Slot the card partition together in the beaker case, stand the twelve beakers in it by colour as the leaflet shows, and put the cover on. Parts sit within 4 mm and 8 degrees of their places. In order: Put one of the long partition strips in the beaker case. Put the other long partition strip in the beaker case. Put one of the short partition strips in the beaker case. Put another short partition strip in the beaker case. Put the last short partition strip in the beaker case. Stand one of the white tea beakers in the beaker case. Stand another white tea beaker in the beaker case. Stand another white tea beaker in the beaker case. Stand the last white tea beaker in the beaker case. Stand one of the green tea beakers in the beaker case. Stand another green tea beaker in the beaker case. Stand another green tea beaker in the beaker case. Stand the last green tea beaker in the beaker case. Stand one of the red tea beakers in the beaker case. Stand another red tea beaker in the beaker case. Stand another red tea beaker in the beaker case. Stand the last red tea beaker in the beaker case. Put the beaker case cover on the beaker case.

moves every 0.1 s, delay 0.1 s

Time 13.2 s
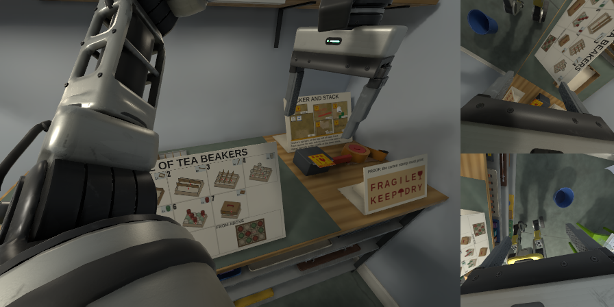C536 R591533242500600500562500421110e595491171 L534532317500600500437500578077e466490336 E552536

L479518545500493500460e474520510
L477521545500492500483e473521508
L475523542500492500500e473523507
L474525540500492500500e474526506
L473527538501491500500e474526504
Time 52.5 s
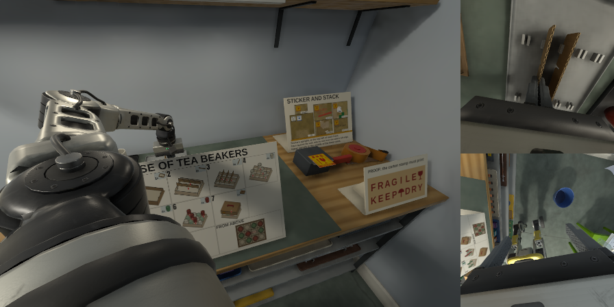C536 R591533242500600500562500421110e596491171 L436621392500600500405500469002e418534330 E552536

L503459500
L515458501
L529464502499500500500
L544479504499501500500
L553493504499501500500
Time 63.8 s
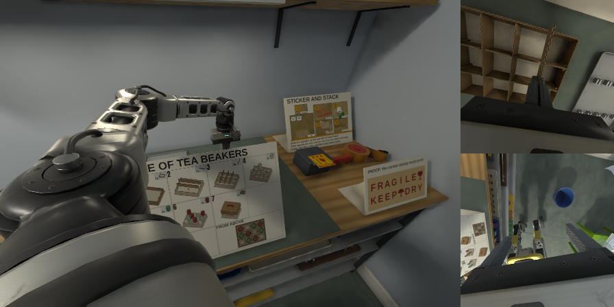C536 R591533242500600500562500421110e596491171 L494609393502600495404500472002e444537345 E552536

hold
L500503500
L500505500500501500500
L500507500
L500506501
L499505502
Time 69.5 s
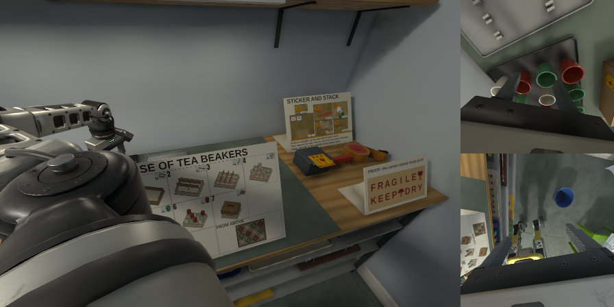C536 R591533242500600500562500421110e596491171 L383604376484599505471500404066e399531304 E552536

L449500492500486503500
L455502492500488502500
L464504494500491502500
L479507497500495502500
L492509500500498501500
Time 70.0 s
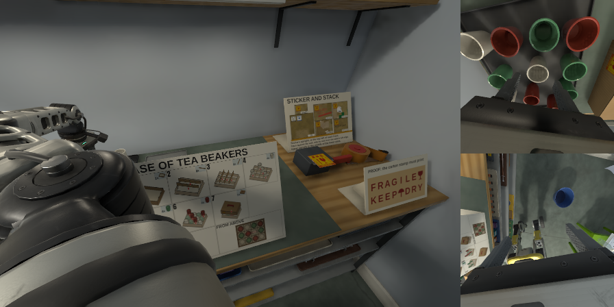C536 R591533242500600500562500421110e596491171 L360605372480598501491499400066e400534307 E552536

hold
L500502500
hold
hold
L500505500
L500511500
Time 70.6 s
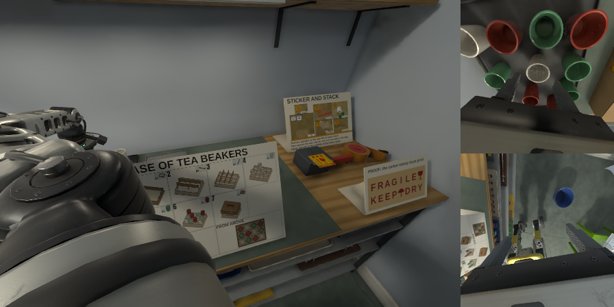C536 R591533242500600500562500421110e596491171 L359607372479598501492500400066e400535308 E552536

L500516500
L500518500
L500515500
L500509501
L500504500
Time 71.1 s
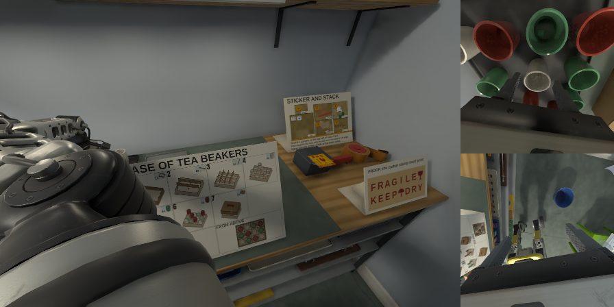C536 R591533242500600500562500421110e596491171 L359615372479598501492500400066e402539310 E552536

hold
hold
hold
L500500500501500500481
hold
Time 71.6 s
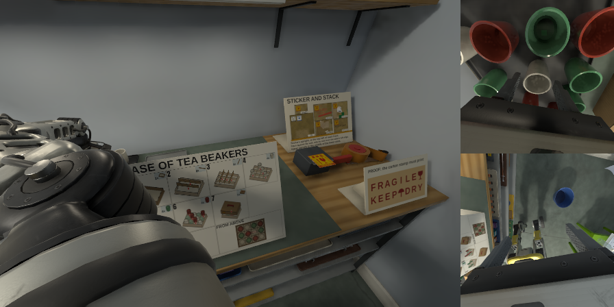C536 R591533242500600500562500421110e596491171 L359616372479598501492500400064e402540310 E552536

L500500500500500500500
hold
L500500501500500500495
hold
hold
hold
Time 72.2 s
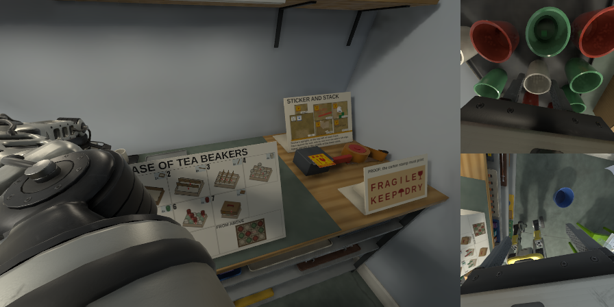C536 R591533242500600500562500421110e596491171 L359616372479598502492500400051e402540310 E552536

L500491500
L500481500
L500466499e494486491
L501455501
L505454509500501500500
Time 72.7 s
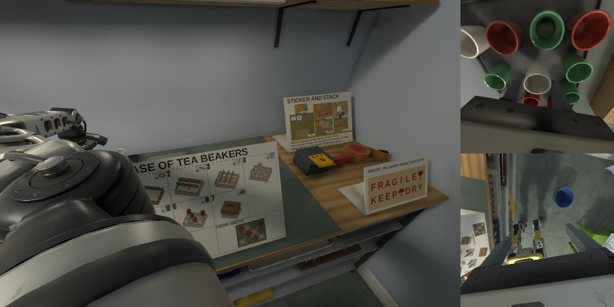C536 R591533242500600500562500421110e596491171 L359605372479598502492500400051e400536308 E552536

L512462519500502500500
L522479532499504500500
L530493541499505501500
L536500543500505501500
L539501540501505500500
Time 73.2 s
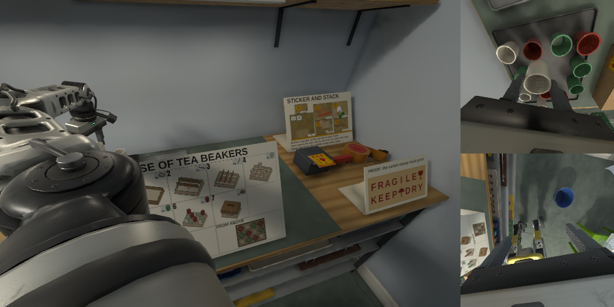C536 R591533242500600500562500421110e596491171 L370592387479598502486499401051e406530317 E552536

L542500536501505500500
L545500532500505500500
L548500527500505500500
L550500522500505500500
L553499516500505500500
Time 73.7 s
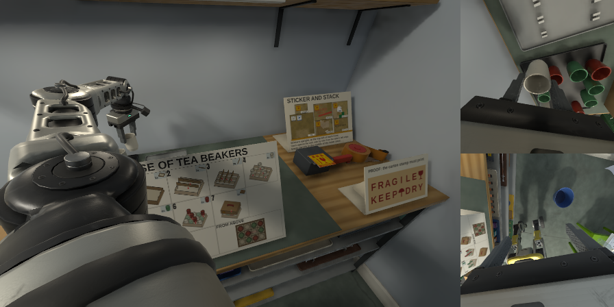C536 R591533242500600500562500421110e596491171 L393592404480598505477500403051e418532330 E552536

L554500510500505500500
L555500504500505500500
L555500500500505500500
L555499496500504499500
L555500492500504499500
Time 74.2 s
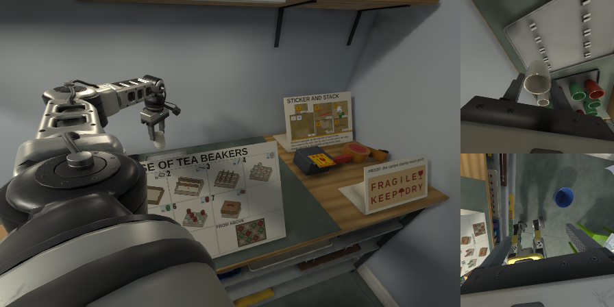C536 R591533242500600500562500421110e596491171 L422592408480598507468500405051e421532333 E552536

L554500490500504500500
L554500488500503500500
L554500487500503499500
L554500487500503499500
L554500487500503500500e516502511
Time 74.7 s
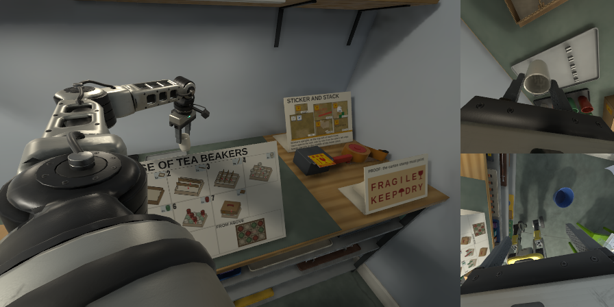C536 R591533242500600500562500421110e596491171 L451592402481598508462501407051e424533335 E552536

Re500498500 L554500487500503500500e520500512
L554500487500503500500
L554499488500503500500
L554500488499503500500
L554500490
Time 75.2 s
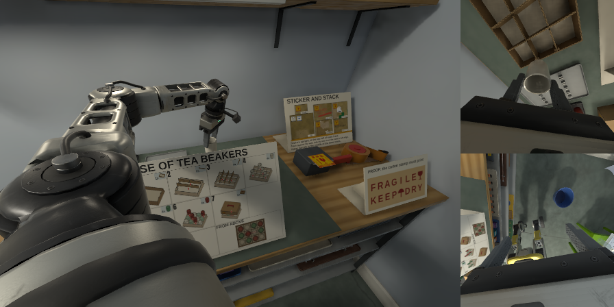C536 R591533242500600500562500421110e596491171 L480593395481598509458500409051e435534342 E552536

L555501491500502499500
L555500492500503499500
L555500493500503500500e543499509
L555499494500502500500
L555499496501502500500
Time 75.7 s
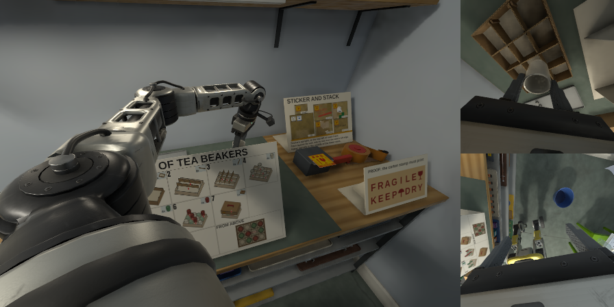C536 R591533242500600500562500421110e596491171 L510593391481598510454500411051e455536348 E552536

L554500497
L547503498500502499500
L537505499
L521509499
L509510500
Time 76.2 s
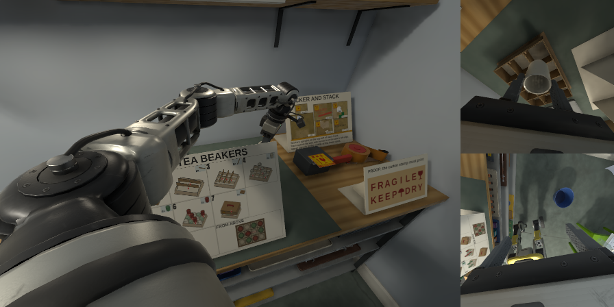C536 R591533242500600500562500421110e596491171 L534594390482598510451500413051e480536348 E552536

L501507501
hold
hold
hold
L500508499500500501500
L500518499
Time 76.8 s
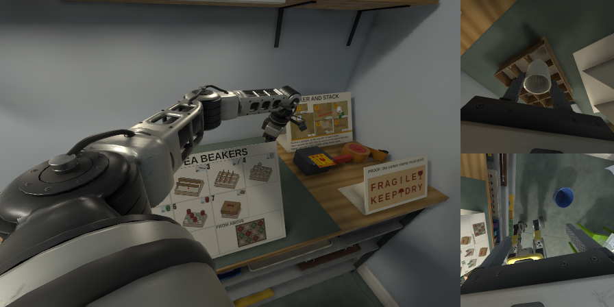C536 R591533242500600500562500421110e596491171 L535596390482598510451500413051e483538347 E552536

L500527500
L500530501
L500529500
L500523500
L500516500
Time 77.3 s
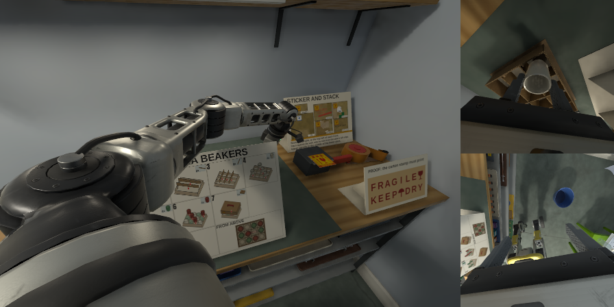C536 R591533242500600500562500421110e596491171 L535610390481598510451500413051e485543346 E552536

L500511500
L500506500
hold
hold
hold
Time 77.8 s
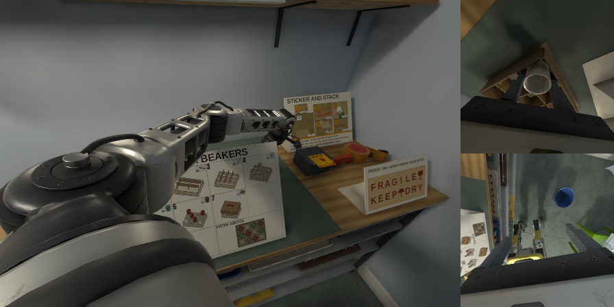C536 R591533242500600500562500421110e596491171 L535615390482598510451500413051e486546345 E552536

L500500500500501500515
hold
hold
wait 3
L500492500
L502482499
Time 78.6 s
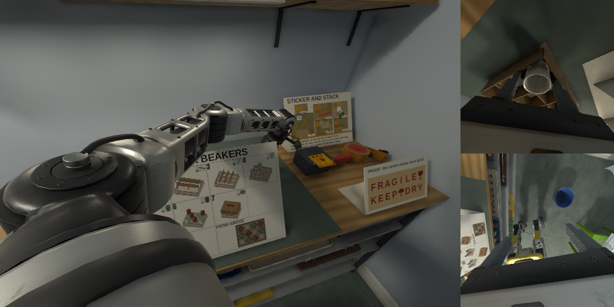C536 R591533242500600500562500421110e596491171 L535615390482598510451500413066e486546345 E552536

L508469495500502499500
L516462488500505499500
L527468478499510498500
L537480469498514498500
L538487462497516498500
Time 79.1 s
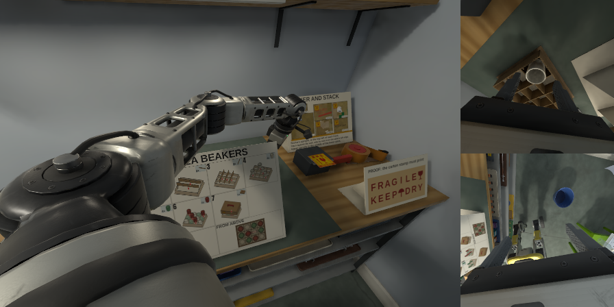C536 R591533242500600500562500421110e596491171 L541600385484598511444501417066e486540346 E552536

L534489458497517497500
L526489454497518497500
L520488451497519497500
L512487450496519498500
L504487450496518498500
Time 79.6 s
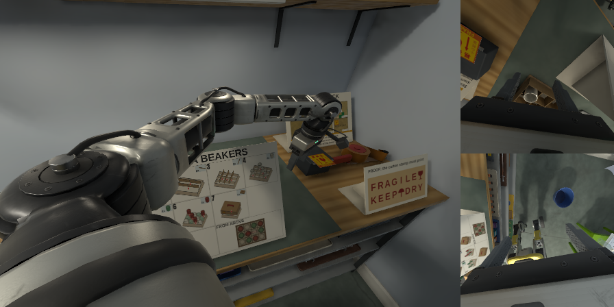C536 R591533242500600500562500421110e596491171 L558594362493599510420500439066e490538345 E552536

L494488450496518498500
L485490451495519498500
L474496455495518499500
L467502460496516499500
L466507469496513500500
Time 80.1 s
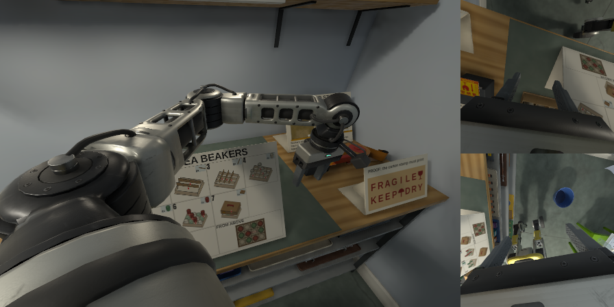C536 R591533242500600500562500421110e596491171 L553588336499600505405500470066e483537347 E552536

L469510477497511500500
L478509486498507500500
L486506492498504500500
L494503496
hold
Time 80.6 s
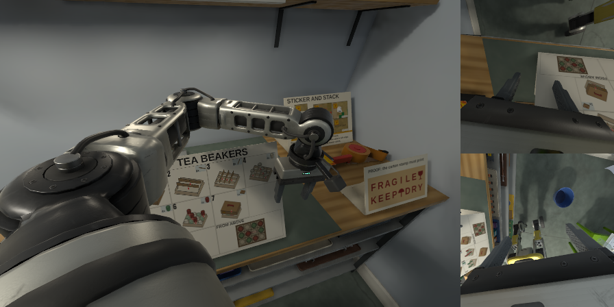C536 R591533242500600500562500421110e596491171 L540592325500600501401500487066e472539349 E552536

hold
hold
B498500497
B492500488
B484500476
B475501463
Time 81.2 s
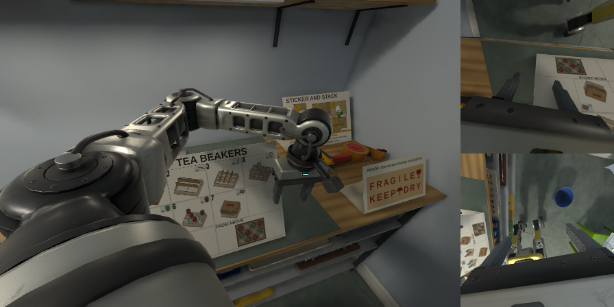C536 R591533242500600500562500421110e595491171 L539592324500600500401500487066e471539348 E552536

R499499498 L500499499 B467502452
L500499499 B461502442
R499500498 L500499499 B456502433
B452503427
R500500499 B449504423
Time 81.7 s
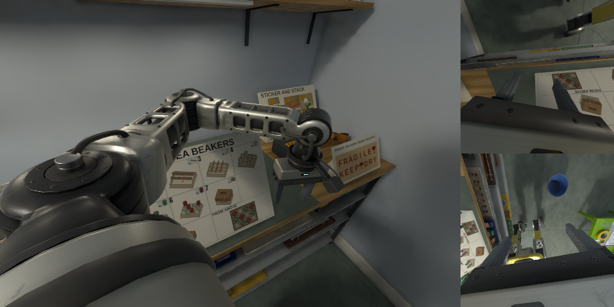C536 R591533242500600500562500421110e595491171 L539592324500600500401500487066e471539348 E552536

B448504422
L500500500 B449504423
B451503426
B454503431
B459502438
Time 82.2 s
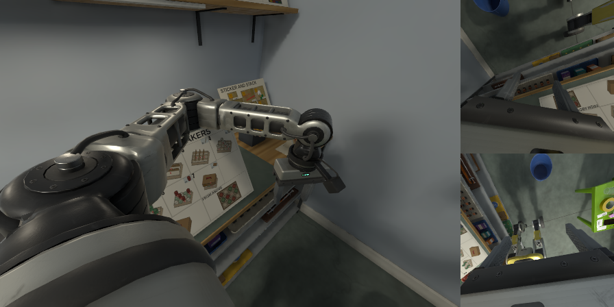C536 R591533242500600500562500421110e596491171 L539592324500600500401500487066e472539349 E552536

B465502447
L500501501 B472501458
R500500502 B480501470
R500500502 L499501501 B489500482
L499501502 B496500496
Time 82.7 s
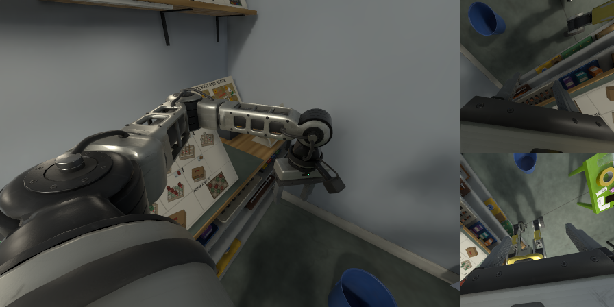C536 R591533242500600501562500421110e596491171 L540592324500600500401500487066e472539349 E552536

B500500510
L500500501 B500500525
R499500501 B498500539
R499500501 B496500551
L499500500 B496500561
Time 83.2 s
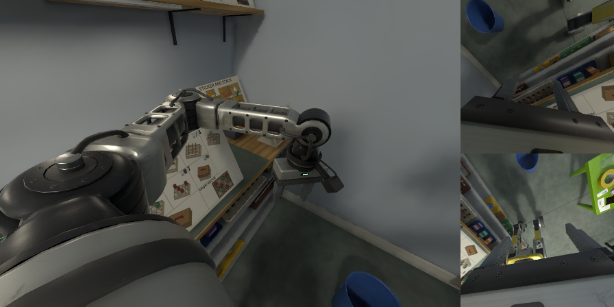C536 R591533242500600500562500421110e595491171 L539592324500600500401500487066e471539349 E552536

R500500501 L499500500 B496500569
L499500501 B496500574
B496500575
B496499574
B496499570
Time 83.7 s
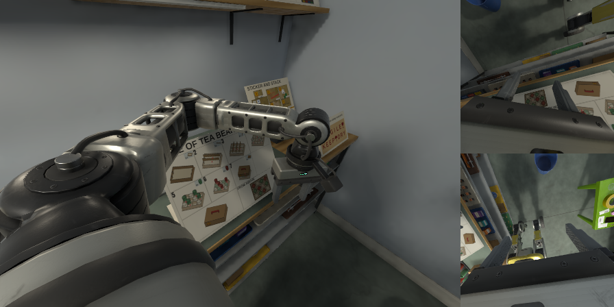C536 R591533242500600500562500421110e596491172 L539592325500600500401500487066e471539349 E552536

B496500563
B497500553
B498500542
L501500499 B499500529
B499500514
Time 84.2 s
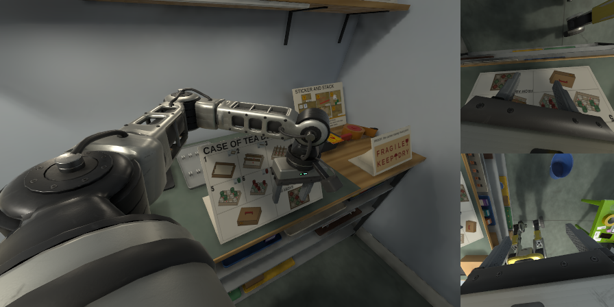C536 R591533242500600500562500421110e596491172 L539592325500600500401500487066e471539349 E552536

R500500499 L501500499
L501500499
hold
hold
hold
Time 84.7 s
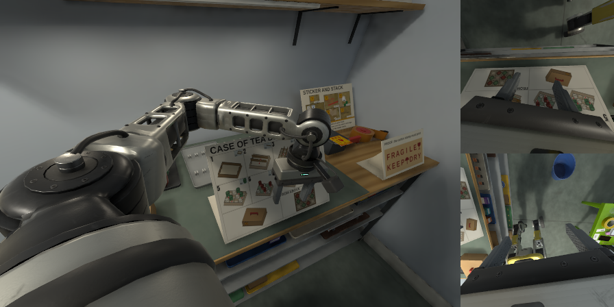C536 R591533242500600500562500421110e596491171 L539592324500600500401500487066e471539349 E552536

hold
L497495499500497500500
L493488498499493500500
L488478496499488500500
L484472495499484500500
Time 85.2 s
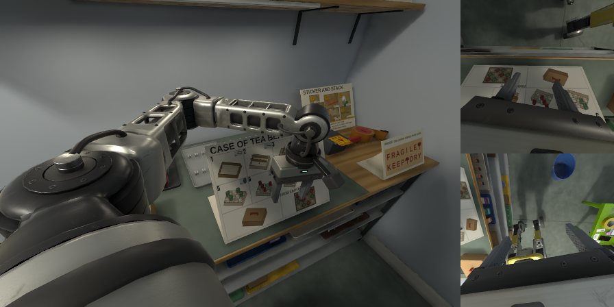C536 R591533242500600500562500421110e596491171 L537589324500600499402500480066e470539349 E552536

L483470495499482499500
L483471496498481499500
L483473496498481500500
L484476497498481500500
L485479498499480499500
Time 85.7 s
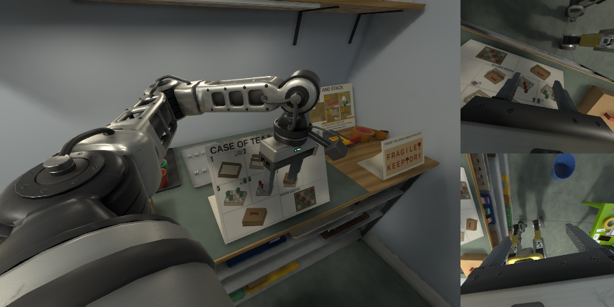C536 R591533242500600500562500421110e596491171 L528574321502600497414500449066e462533349 E552536

L485481499499480499500
L484483499498481499500
L484486500498481500500
L485488502499481499500
L485489504499481499500
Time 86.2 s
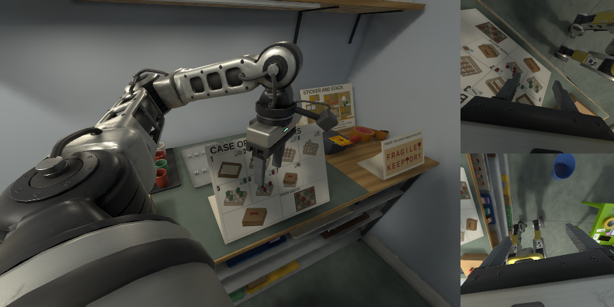C536 R591533242500600500562500421110e596491171 L520564321505600496438500422066e453530348 E552536

L484490504499481499500
L483491505499481499500
L483493507499481499500
L482494508500481499500
L481495509500481498500
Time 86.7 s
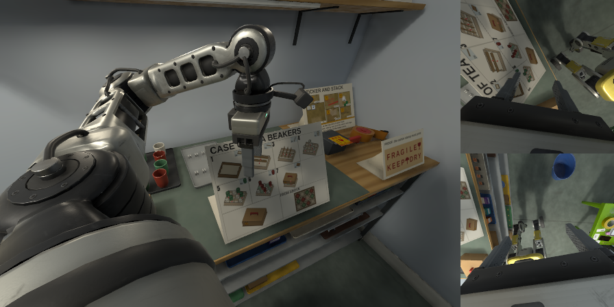C536 R591533242500600500562500421110e596491171 L511560324509600497469500405066e442529345 E552536

L481496510500481498500
L480497511500481499500
L479497513500481499500
L477498514500480498500
L476499515500480498500
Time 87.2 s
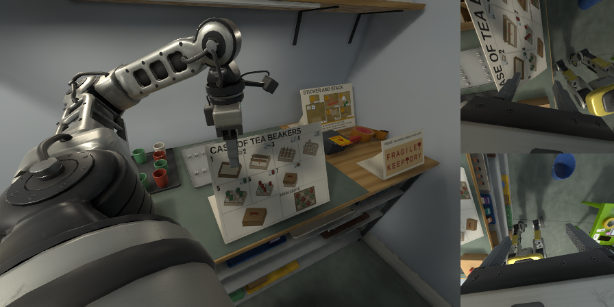C536 R591533242500600500562500421110e596491171 L500558330512599501505500400066e428530338 E552536

L475499515500481499500
L474500517500481499500
L472501518501481499500e476506479
L470501518501481499500e476507477
L469501519501481499500e478506475
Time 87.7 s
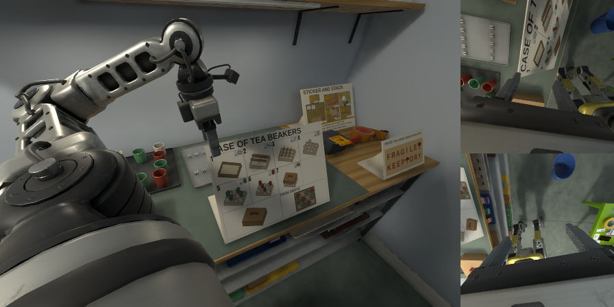C536 R591533242500600500562500421110e596491171 L486557338514599506540500408066e414532327 E552536

L468502520501481499500e480505474
L467503520501481499500
L465503521501481499500e481497472
Re499499500 L463504521501481499500e481490469
L462504522501481499500e484489470
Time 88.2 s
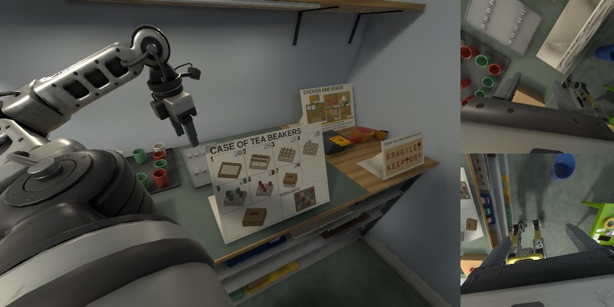C536 R591533242500600500562500421110e596491171 L468559349513598512569500428066e403534313 E552536

L461504522502480499500e488494474
L460505522502480499500e490499477
L458507522502481500500e492500480
L456508522502481500500e494500483
L455509521501481500500e495502486
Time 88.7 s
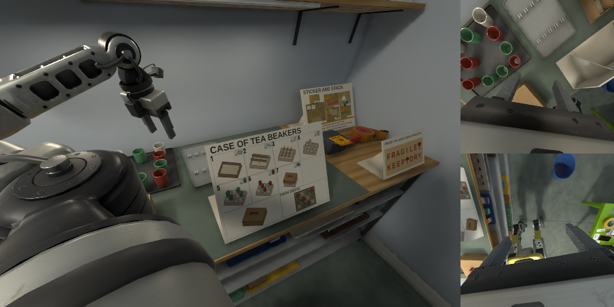C536 R591533242500600500562500421110e595491171 L446562361509598519590500457066e397531299 E552536

L454510521502481499500
L452511520502481500500
L450512519502480500500
L450514519502481500500e498504494
L450516518502481500500
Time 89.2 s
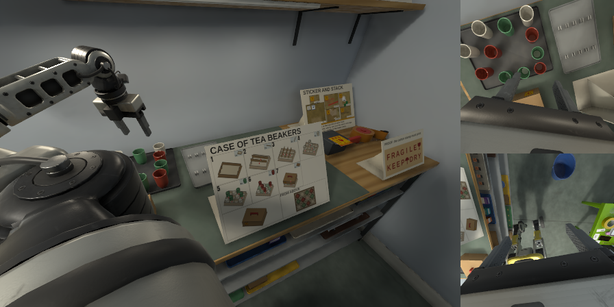C536 R591533242500600500562500421110e595491171 L421568371503597524600499492066e395531293 E552536

L449518516502481501500
L449519514502481501500
L450520512502482501500e500504503
Re500500500 L450522511502483501500e502507506
L451524510502483501500e502507508
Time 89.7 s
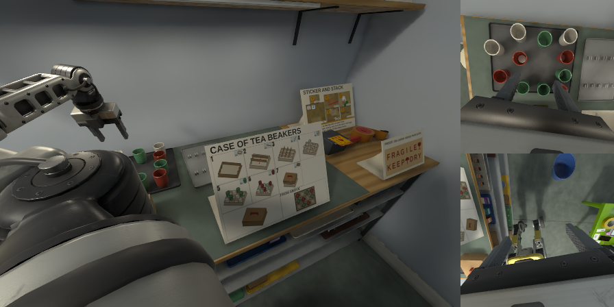C536 R591533242500600500562500421110e595491171 L393578379493596526597500525066e395532292 E552536

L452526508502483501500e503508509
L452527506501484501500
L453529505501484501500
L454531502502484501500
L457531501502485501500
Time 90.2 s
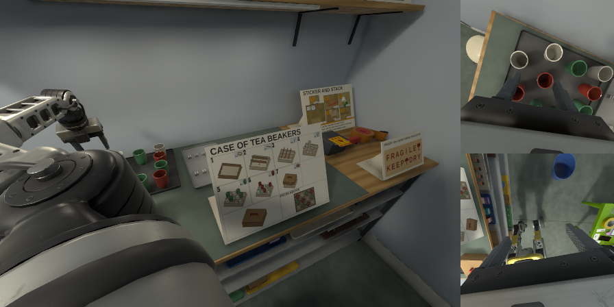C536 R591534242500600500562500421110e596491171 L367594382484596524584500554066e397538298 E552536

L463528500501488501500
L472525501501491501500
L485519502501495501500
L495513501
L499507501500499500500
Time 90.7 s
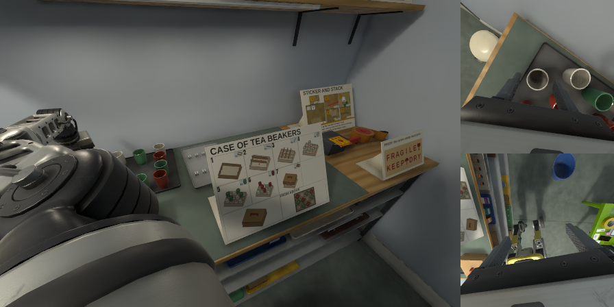C536 R591534242500600500562500421110e596491171 L352607381479595523574500567066e401543308 E552536

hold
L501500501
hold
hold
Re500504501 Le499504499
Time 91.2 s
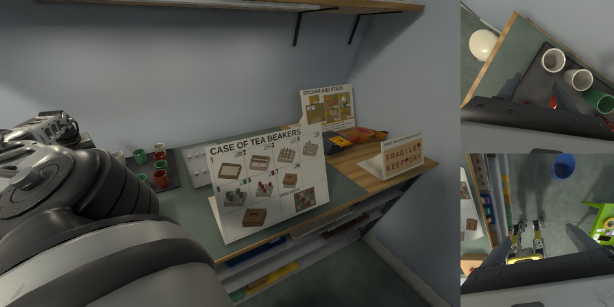C536 R591534242500600500562500421110e596491171 L352608381479595523574500568066e402544309 E552536

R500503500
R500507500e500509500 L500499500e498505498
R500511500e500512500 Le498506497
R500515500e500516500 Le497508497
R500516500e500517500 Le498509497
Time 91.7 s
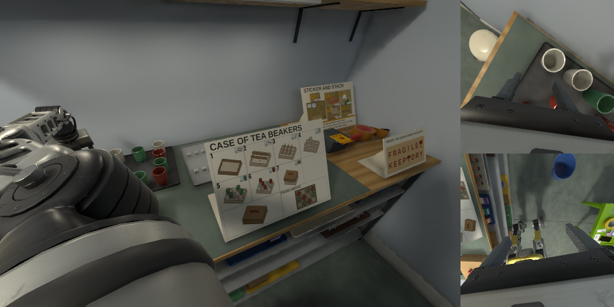C536 R590533242500600500562500421110e596491171 L352603382479595523574500568066e401542308 E552536

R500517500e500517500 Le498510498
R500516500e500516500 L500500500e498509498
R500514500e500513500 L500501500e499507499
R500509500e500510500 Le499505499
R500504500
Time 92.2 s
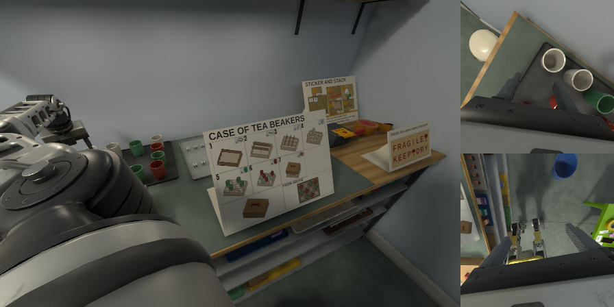C536 R590533242500600500562500421110e596491171 L352595381479595523574500568066e400539307 E552536

hold
hold
hold
L499500505502500501500
L497500510504499503500
L495500519506497506500
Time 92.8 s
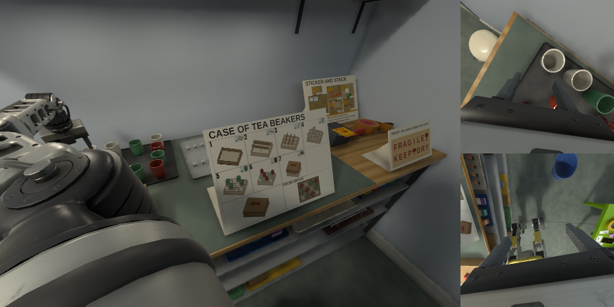C536 R590533242500600500562500421110e596491171 L352594382479595524574500568066e400538307 E552536

L493500525508496508500
L494499526508496508500
L495499521507496507500
L496499515505497505500
L497499509503499503500
